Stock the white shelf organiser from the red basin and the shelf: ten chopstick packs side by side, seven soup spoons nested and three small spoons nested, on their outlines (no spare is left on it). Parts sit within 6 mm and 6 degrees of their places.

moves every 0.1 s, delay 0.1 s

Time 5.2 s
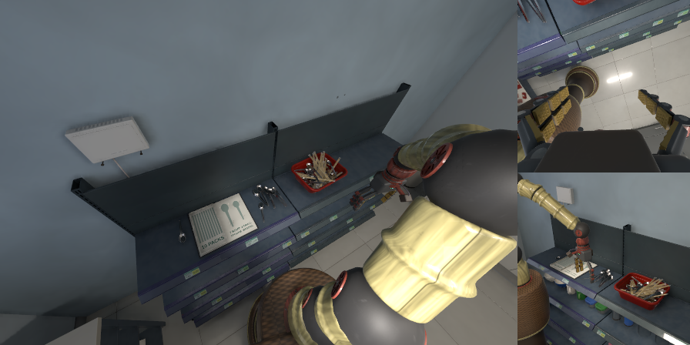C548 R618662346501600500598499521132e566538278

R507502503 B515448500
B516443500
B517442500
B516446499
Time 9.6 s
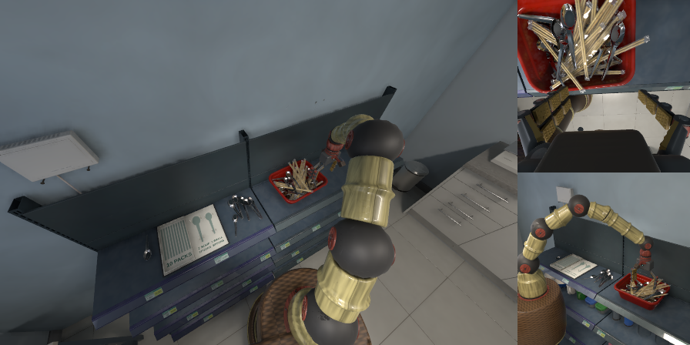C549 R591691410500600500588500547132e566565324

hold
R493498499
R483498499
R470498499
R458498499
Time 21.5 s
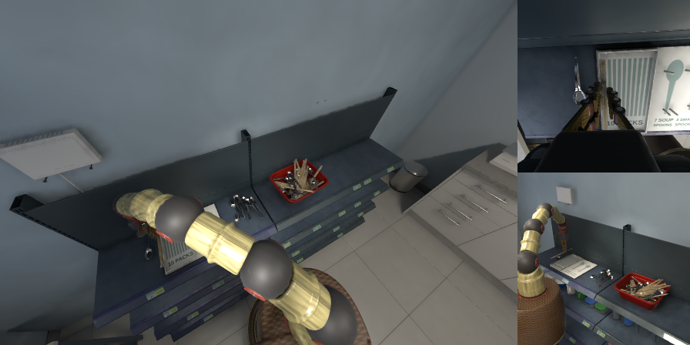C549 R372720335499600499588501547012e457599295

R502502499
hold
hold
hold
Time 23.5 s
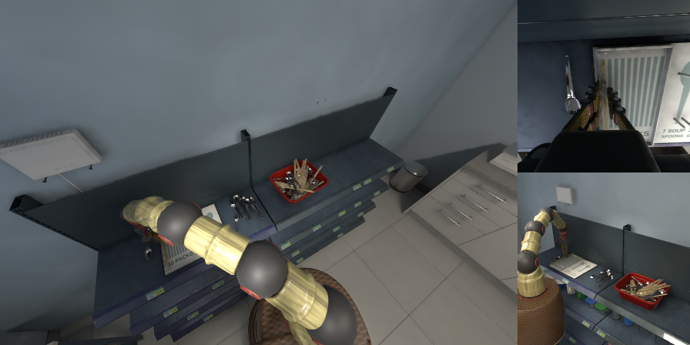C549 R373730334501600499588500547017e454605296

hold
R501496500
R501490500
R502482499
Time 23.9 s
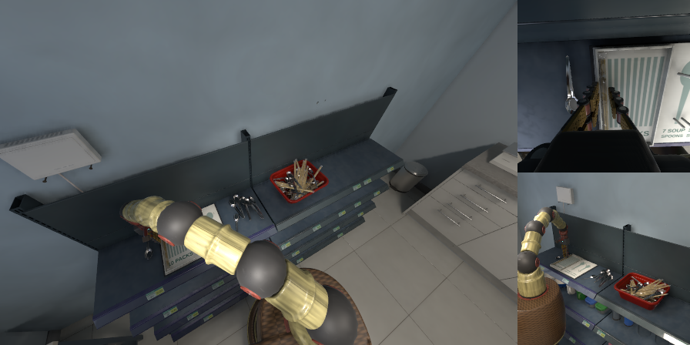C549 R373729334501600499588500547020e455605296

R502479498
R502481498
R502489499
hold
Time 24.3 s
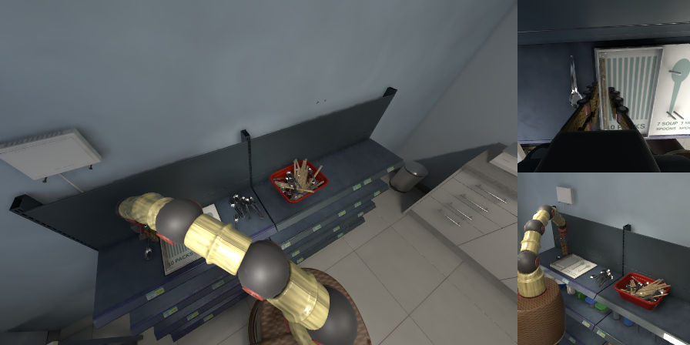C549 R373723334501600499588500547020e456600295

hold
hold
R506489501500500501506
R512480503
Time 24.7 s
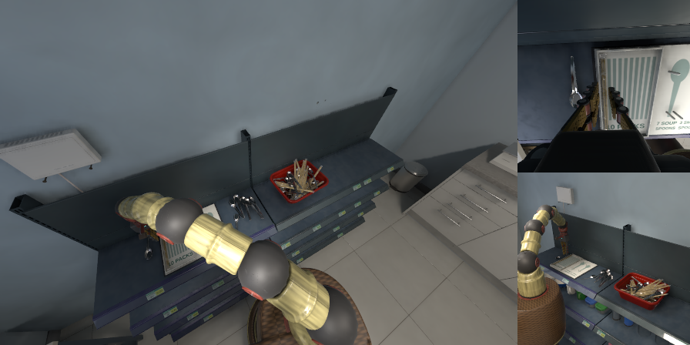C549 R374722334501600499588500547020e457599295

R527477511500500500500
R543483518500500498500
R555488526
R561491529501500498500
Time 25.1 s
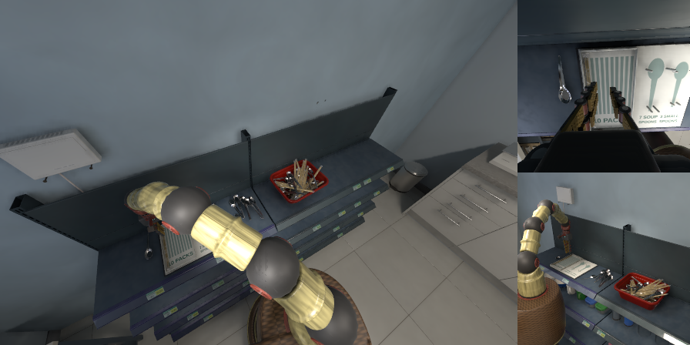C549 R388715342501600499588499547026e466588299

R564491530
R564491529501500497500
R564490530
R565491530500500497500
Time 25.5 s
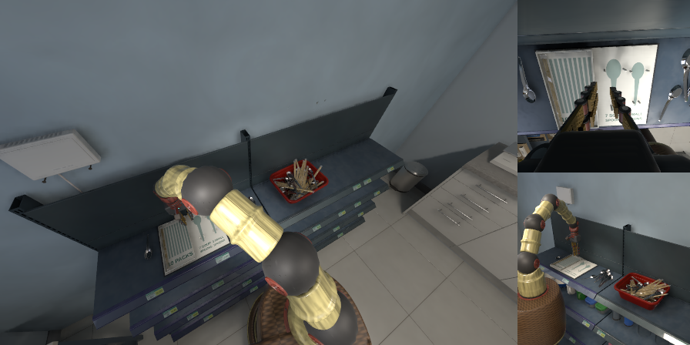C549 R414712355503600500588497547026e479577304

R565491530
R565491530501501497500
R565491530
R564490530501500497500
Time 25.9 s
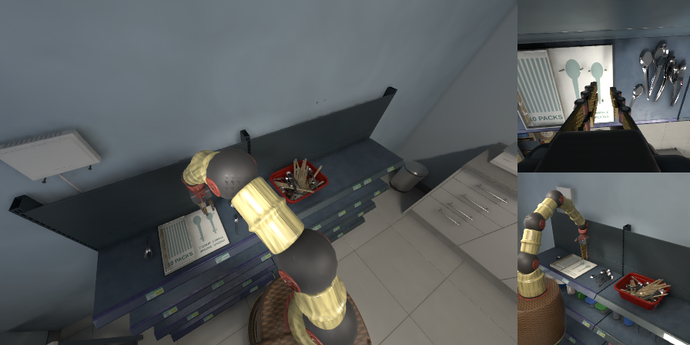C549 R441709368505600501589495546026e492570309

R564490530
R564491530501500497500
R565491530
R565491530501500497500
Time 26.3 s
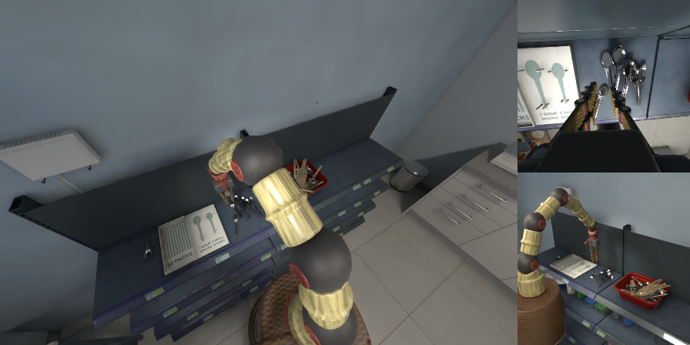C549 R467706380508600501588493546026e505566314

R565491531
R564491531501501497500
R564490531
R564490530501500497500
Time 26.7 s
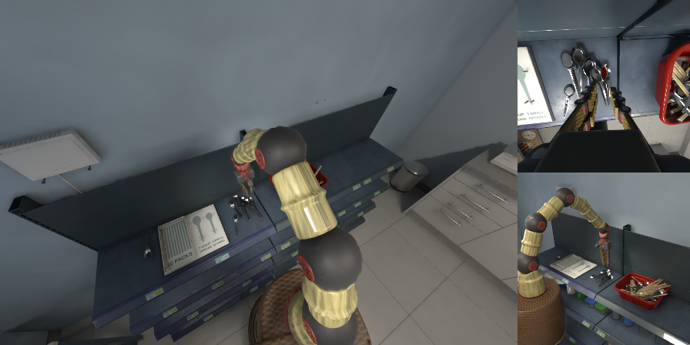C549 R493703393510599502589490545026e517565319

R565491530
R565493530501500497500
R565495531
R565497531502500498500
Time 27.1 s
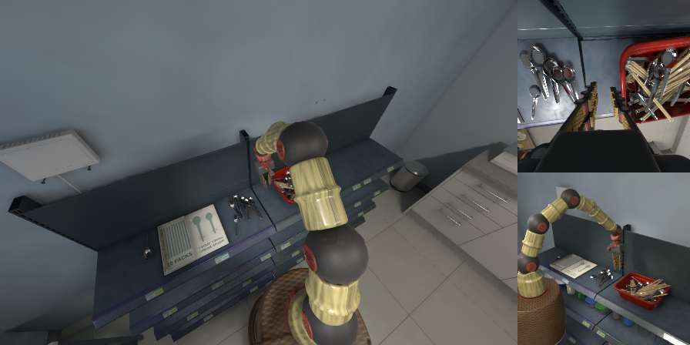C549 R519701406513599502588488546026e529566324

R565500531501500498500
R563502530501500498500
R557504527
R549505523
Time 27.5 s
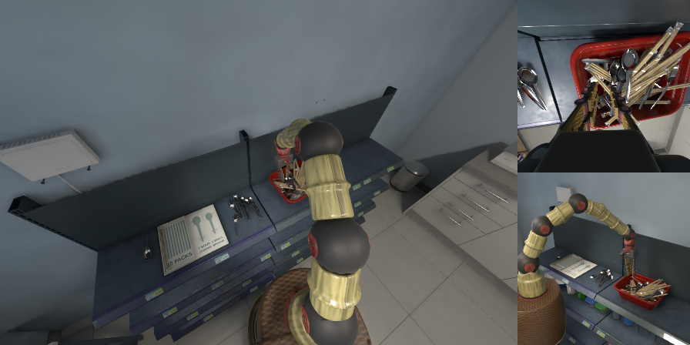C549 R544702419514599503588487545026e540571331

R536508516
R524512510
R512515505
R506514503
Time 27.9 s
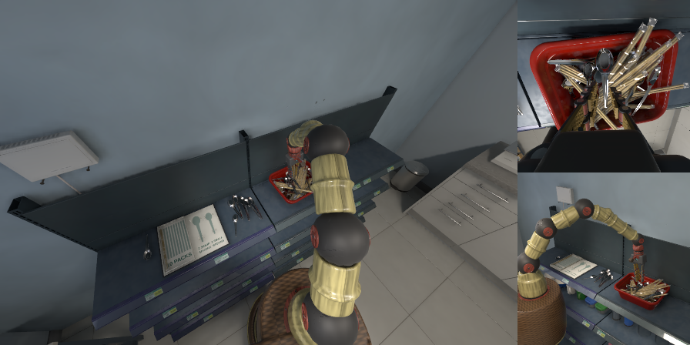C549 R556707424514599503588486545026e546577336

R502509500
R500502499
hold
hold
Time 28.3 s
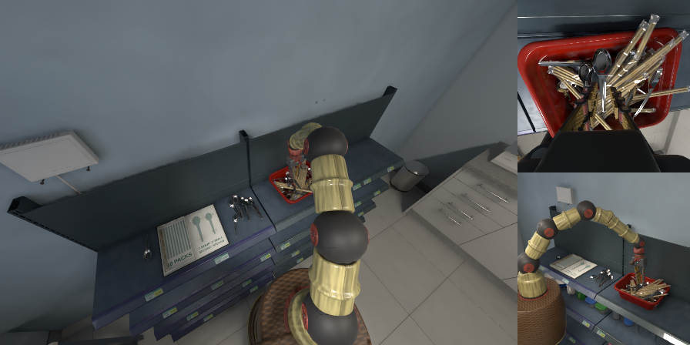C549 R557710424514599503588486545026e546578337

hold
hold
R499499499
R498499499
hold
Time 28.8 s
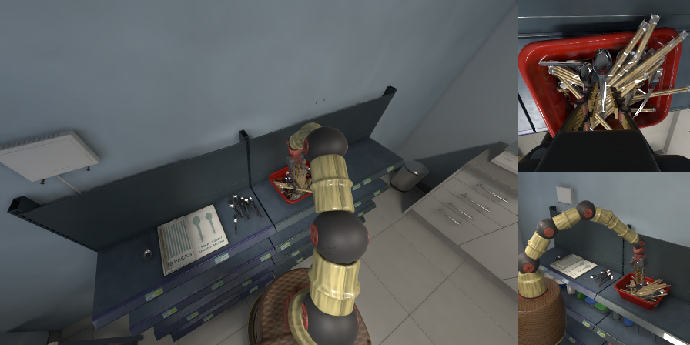C549 R556710425515599503588486545026e546578337

R499498498
hold
hold
R500500498501500498500
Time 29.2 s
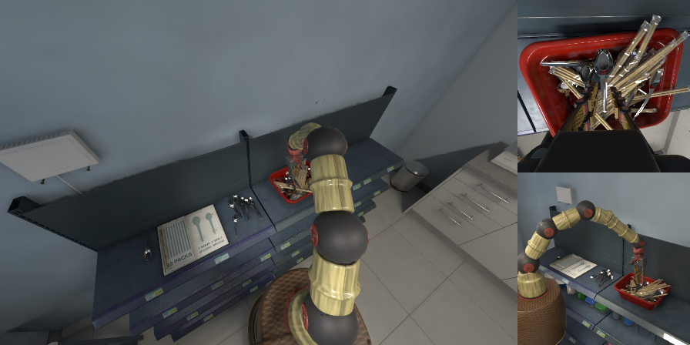C549 R556710424515599503588486545026e546578337

R499502498502501495500
R497504498503501492500
R497504498504500489500
R497505498504500489500
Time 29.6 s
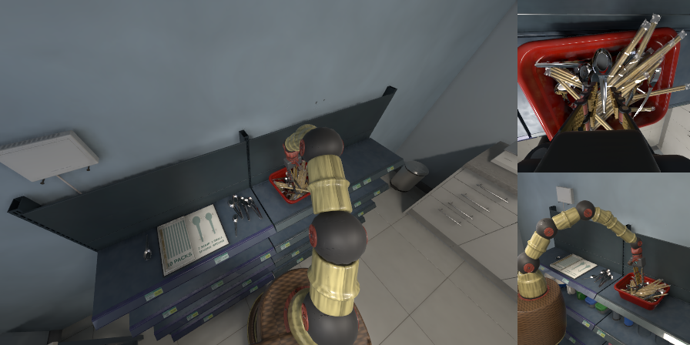C549 R555712424525597507586475544026e542579337

R499505498504500490500
R501509499502500494500
R503513499
R505513500
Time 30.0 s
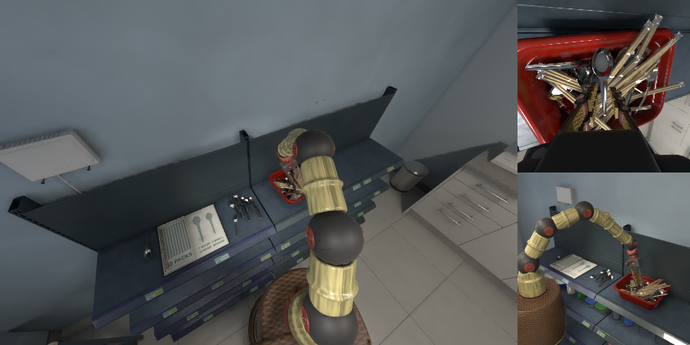C549 R556716425534594510583465543026e539582338

R505510499500500500483
R504508498
hold
hold
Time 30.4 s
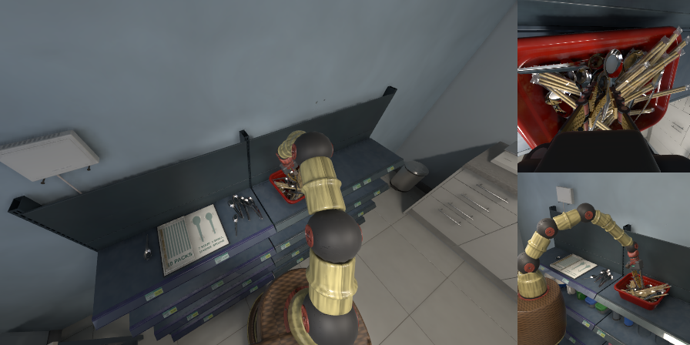C549 R557719425534593510583465543021e539584339

R501501497
hold
hold
hold
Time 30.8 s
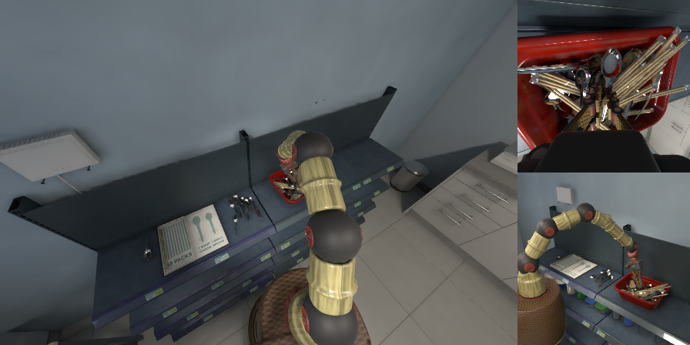C549 R557718425534593510583465543007e539584339

hold
hold
R500498499500500500500
hold
hold
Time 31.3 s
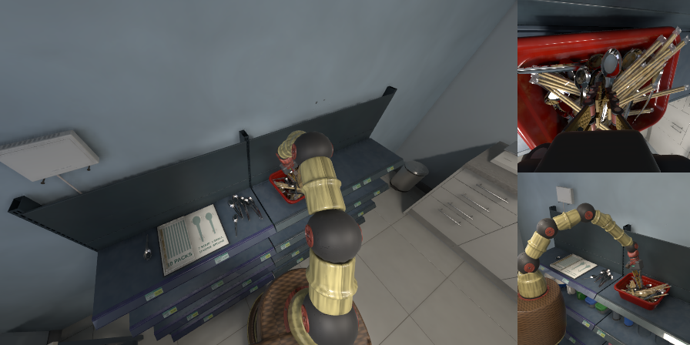C549 R557718425535593510583465543007e539584339

hold
R501499498500500500518
hold
hold
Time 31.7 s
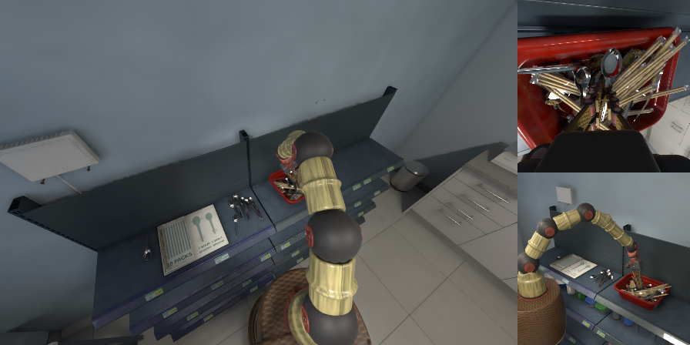C549 R557718425535593510583465543007e539584339

hold
hold
hold
hold
